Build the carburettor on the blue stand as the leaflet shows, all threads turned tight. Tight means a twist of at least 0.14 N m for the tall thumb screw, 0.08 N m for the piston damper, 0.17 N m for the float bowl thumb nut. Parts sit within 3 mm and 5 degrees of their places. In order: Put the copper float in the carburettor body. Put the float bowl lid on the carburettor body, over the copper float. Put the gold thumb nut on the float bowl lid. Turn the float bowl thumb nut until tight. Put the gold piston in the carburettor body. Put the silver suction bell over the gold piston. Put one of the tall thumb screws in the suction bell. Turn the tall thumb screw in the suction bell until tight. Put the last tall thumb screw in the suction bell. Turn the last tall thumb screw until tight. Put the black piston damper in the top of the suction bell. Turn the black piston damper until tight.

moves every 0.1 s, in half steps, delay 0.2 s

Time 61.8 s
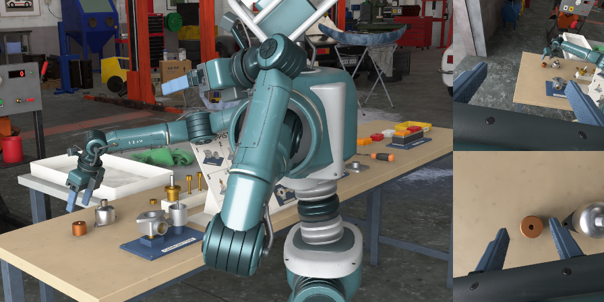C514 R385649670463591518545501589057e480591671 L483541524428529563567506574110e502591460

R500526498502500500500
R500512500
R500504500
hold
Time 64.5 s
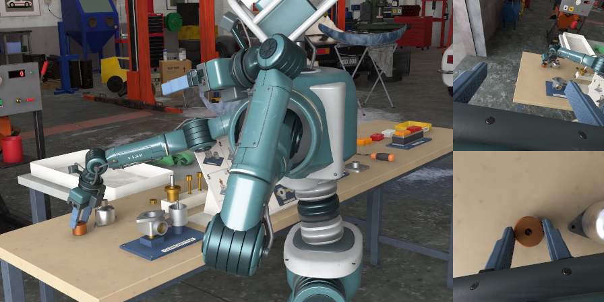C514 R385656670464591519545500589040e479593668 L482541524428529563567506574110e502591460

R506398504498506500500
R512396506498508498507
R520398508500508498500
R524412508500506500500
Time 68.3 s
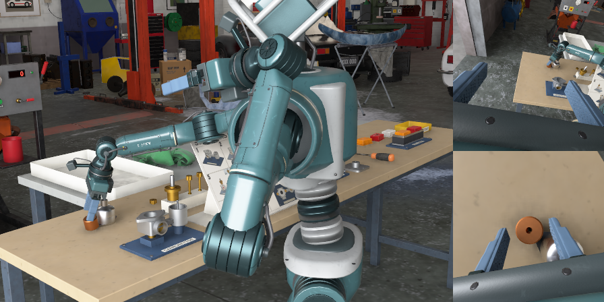C514 R391656678466594506468482593057e484593679 L483541524428529563567506574110e502591460

R500504500
R500500500500500502481
hold
hold
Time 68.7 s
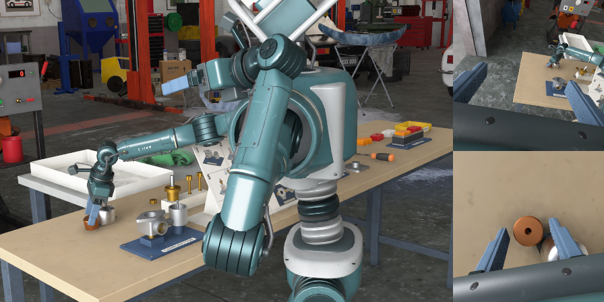C514 R391658678466594506468482593057e484593679 L483541524428529563567506574110e502591460

hold
R500500500
hold
hold
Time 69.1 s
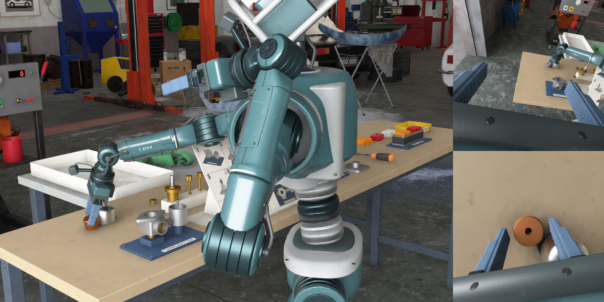C514 R392659678465593506469482593052e485594679 L483541524428529563567506574110e502591460

hold
R500500500500500500497
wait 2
R498484498500500500496
R496466494500502500509
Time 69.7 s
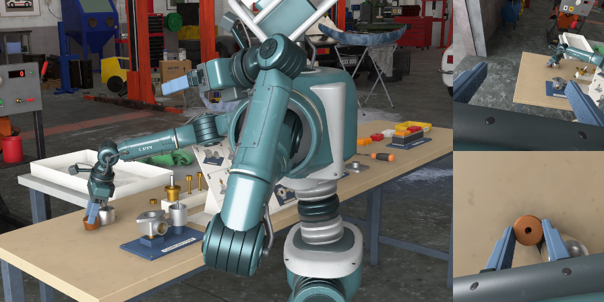C514 R392659678465593506469482593038e485594679 L483541524428529563567506574110e502591460

R496442488500504500500
R500424482500508500500
R510410480498518500500
R522408480496530502500
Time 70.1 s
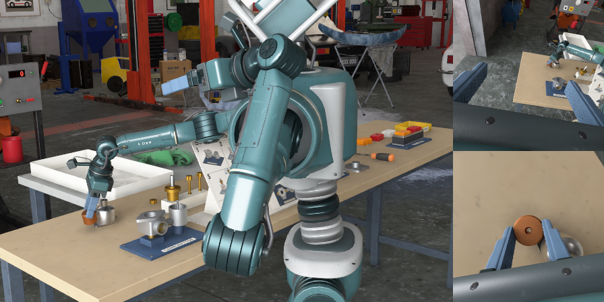C514 R391649676465593507471482594038e485589682 L483541524428529563567506574110e502591460

R540414478496536502500
R556424479496536504500
R572442481496536504500
R582456483496536504500
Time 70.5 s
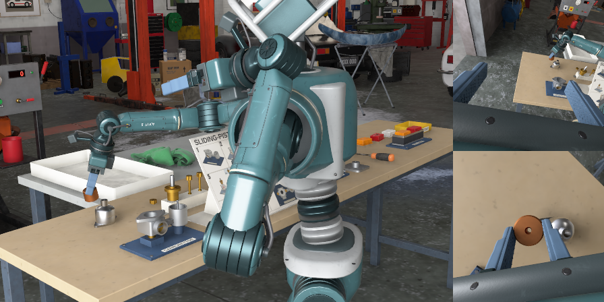C514 R398630671465593512493484598038e489584691 L483541524428529563567506574110e502591460

R592468485496536504500
R596478487496536504500
R598488489496536504500
R598494489496536506500
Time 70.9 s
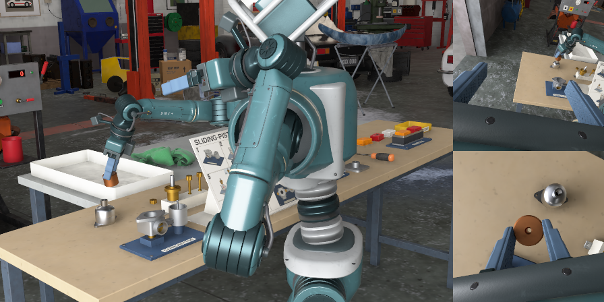C514 R417620668465592519520488597038e498583700 L483541524428529563567506574110e502591460

R600500489496536506500
R600504489496536506500
R596510491496536508500
R592516491496534508500
